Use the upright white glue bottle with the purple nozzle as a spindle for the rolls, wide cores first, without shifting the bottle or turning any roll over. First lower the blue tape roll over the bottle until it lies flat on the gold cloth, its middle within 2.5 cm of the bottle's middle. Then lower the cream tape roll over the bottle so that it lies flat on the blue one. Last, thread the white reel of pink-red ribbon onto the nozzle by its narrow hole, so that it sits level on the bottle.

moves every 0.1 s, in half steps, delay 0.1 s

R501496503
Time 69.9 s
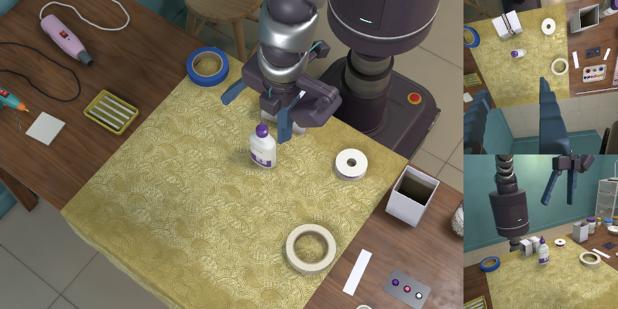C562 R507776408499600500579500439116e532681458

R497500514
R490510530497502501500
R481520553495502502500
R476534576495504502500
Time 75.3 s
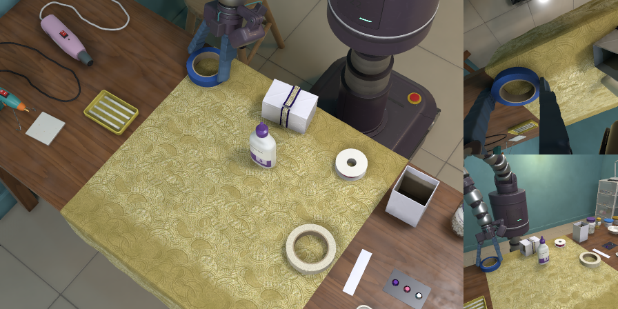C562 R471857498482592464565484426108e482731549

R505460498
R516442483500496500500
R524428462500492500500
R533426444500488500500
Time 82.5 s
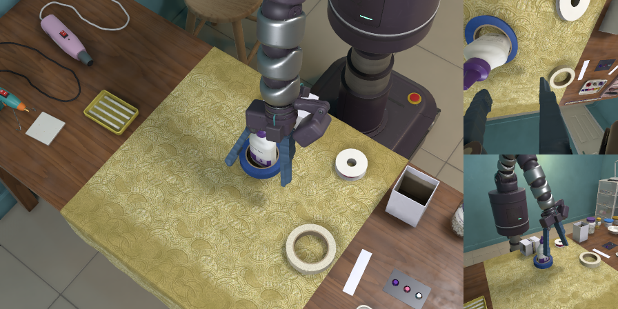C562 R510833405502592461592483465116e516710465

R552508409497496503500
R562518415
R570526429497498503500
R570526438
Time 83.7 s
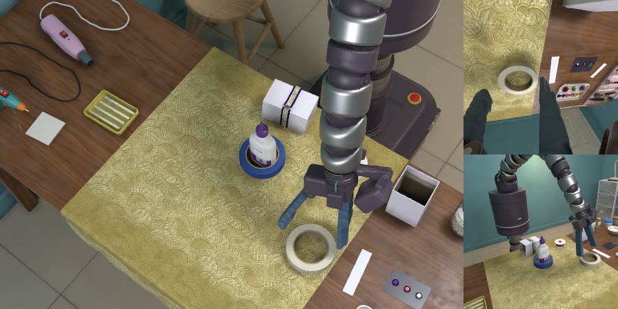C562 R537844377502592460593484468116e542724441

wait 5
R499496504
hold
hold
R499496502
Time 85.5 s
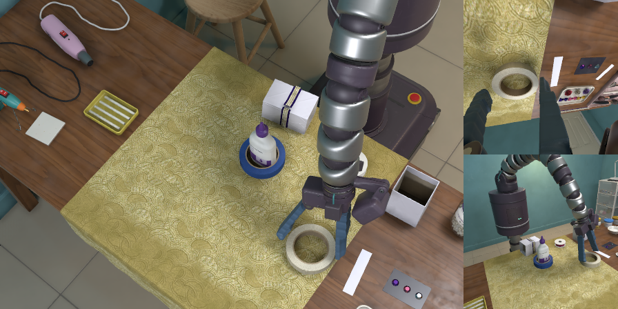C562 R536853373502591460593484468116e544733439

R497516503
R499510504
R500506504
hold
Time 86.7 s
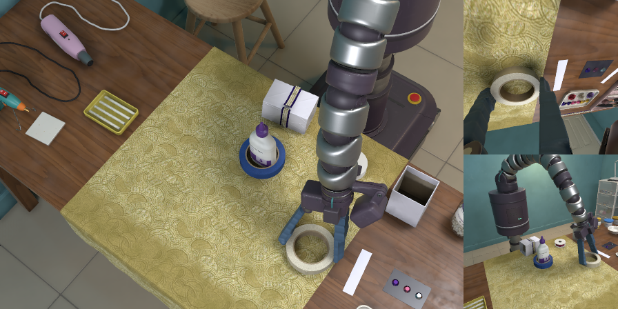C562 R536855374502591459593484468109e544735439

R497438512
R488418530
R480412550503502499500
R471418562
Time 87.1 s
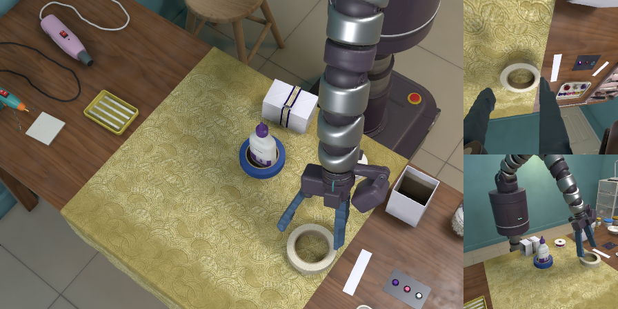C562 R534842378500591458593485467109e541724442

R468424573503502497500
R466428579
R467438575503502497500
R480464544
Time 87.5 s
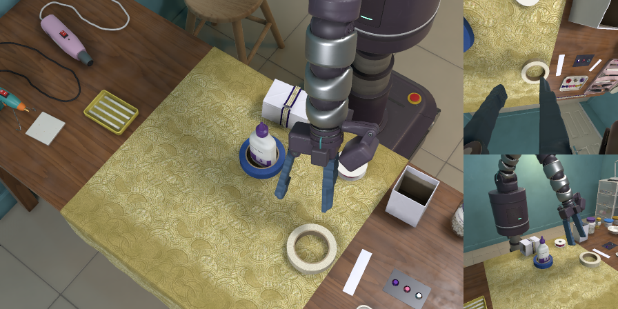C562 R527824396499590457592484465085e531702459

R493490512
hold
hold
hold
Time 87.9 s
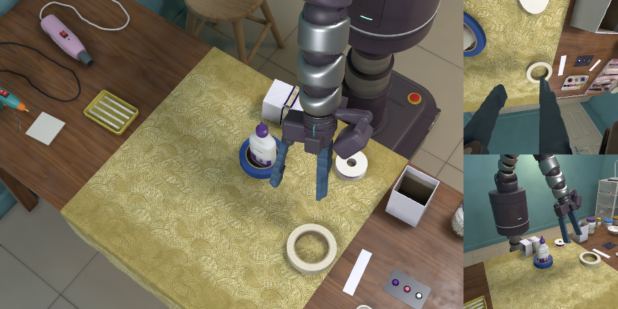C562 R526824397500591459592484465085e531701460

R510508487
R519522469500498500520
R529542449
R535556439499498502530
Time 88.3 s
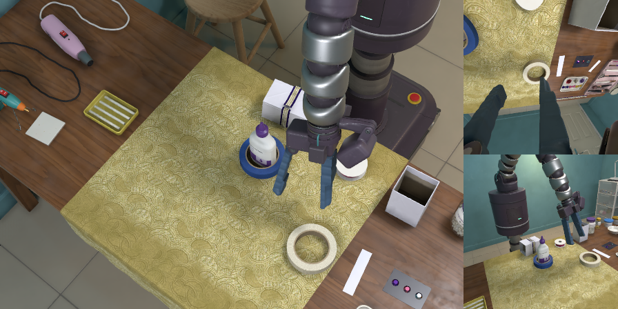C562 R529829390501591460593484466100e534707453

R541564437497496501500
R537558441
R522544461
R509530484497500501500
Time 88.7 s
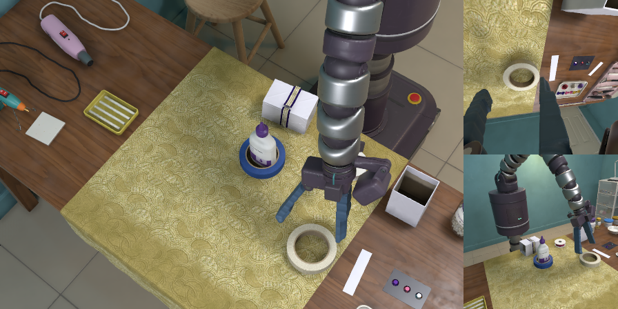C562 R537842378502592460593484468116e542722442

R500512494
hold
hold
R499498502
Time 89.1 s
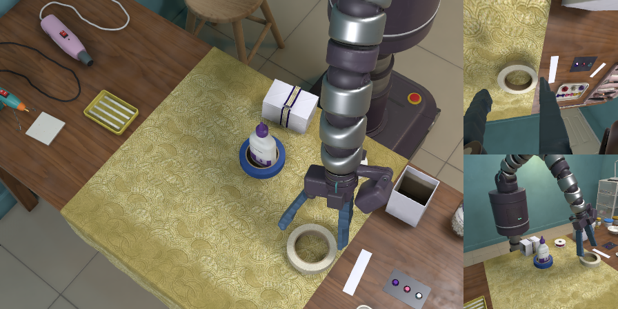C562 R537844377502591459593484468116e542724442

R499498502
hold
hold
hold
R499508493
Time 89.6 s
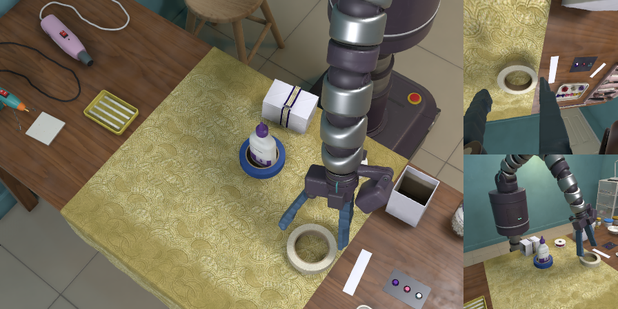C562 R537844377502591459593484468116e542724442

R497518486
R497526490499500502500
R498526495
R499522497499500502500
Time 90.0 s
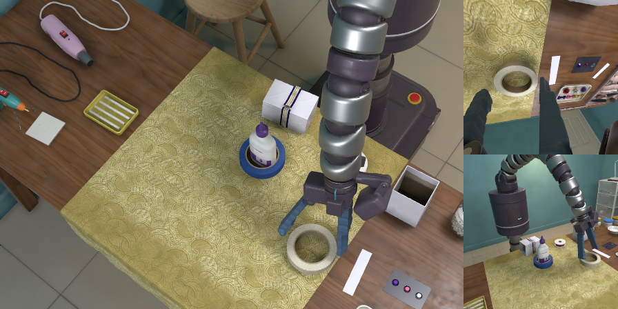C562 R537850374502591460593484468116e544731440

R497522501
R498522506
R498518506
R499510504
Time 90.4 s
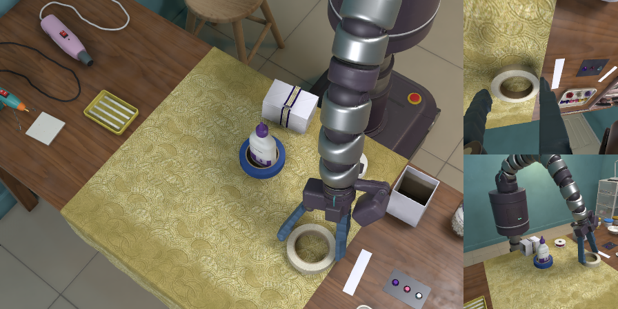C562 R536855374502592460593484468116e545736439

R499506502
hold
hold
R499496502500500500469
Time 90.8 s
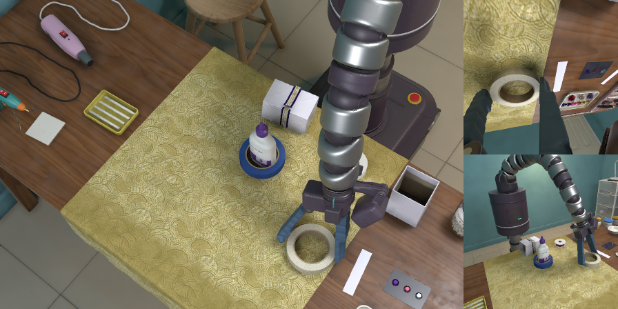C562 R536857374501591460593484468116e545737439

R499496502
hold
hold
R499492502
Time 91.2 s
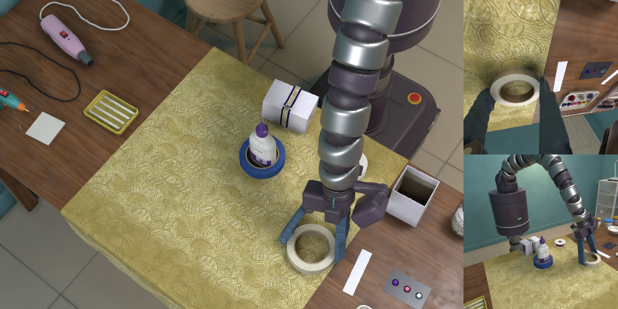C562 R536857374501592460593484468109e545737439

R499474502
R500452504
R494430519500500500500
R485416537501500498500
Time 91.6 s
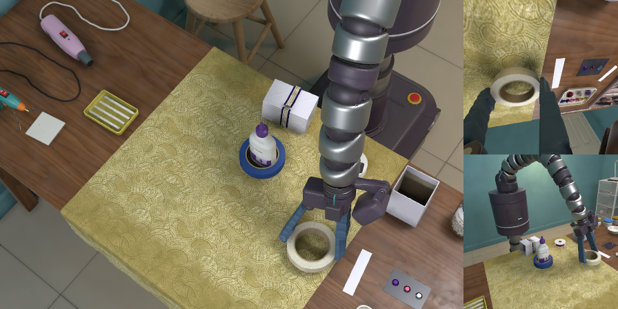C562 R536852374501591459593485468109e544732440

R477410558501500496500
R470418570503502497500
R467426577
R466430579503502497500
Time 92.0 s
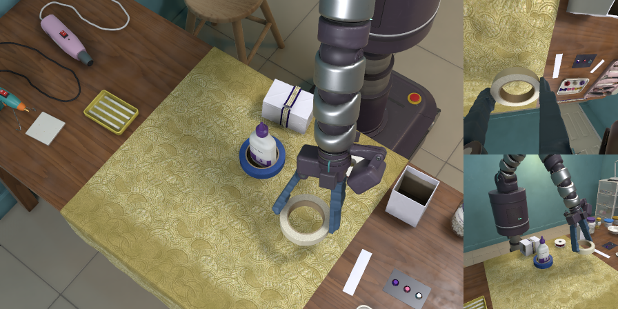C562 R531832387499591457593485466109e534709453

R465432581
R462434584505502498500
R463440586505504498500
R460444588
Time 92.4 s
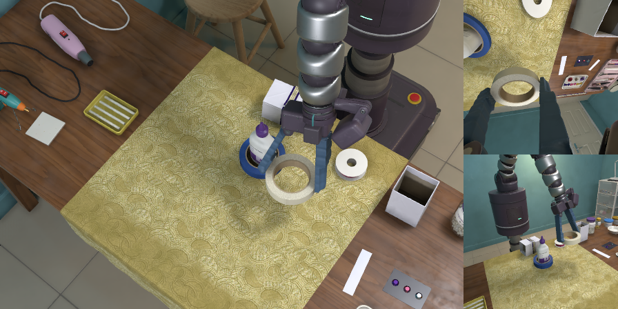C562 R523818405499591458592484464109e527694470

R460450594
R458460593503502499500
R462482588
R467502575505502498500
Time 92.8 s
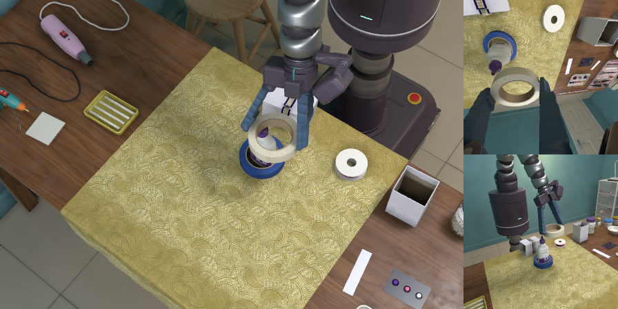C562 R514808425498590457591484462109e518686489

R478512556
R488512534
R495506517
R497500507
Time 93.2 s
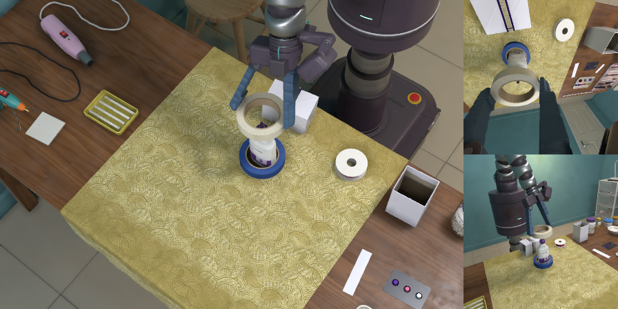C562 R510811435499591459591484461109e514687494

R499498504
hold
hold
hold
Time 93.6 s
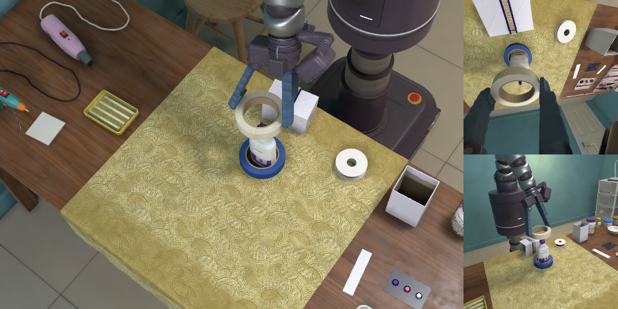C562 R509811435499591460591484461109e514687494

hold
hold
R504498501499500502500
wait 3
R501510496
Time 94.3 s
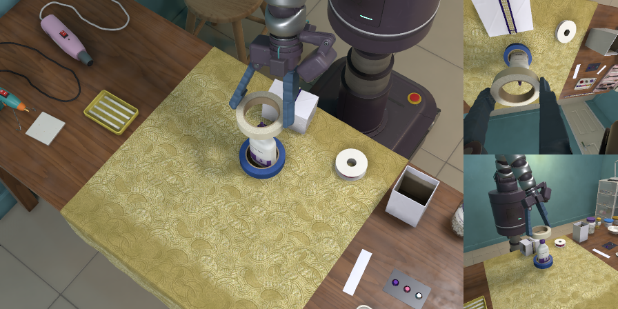C562 R510812435498591459591484461109e514687494

R501526492
R499540491
R500552494
R503560499
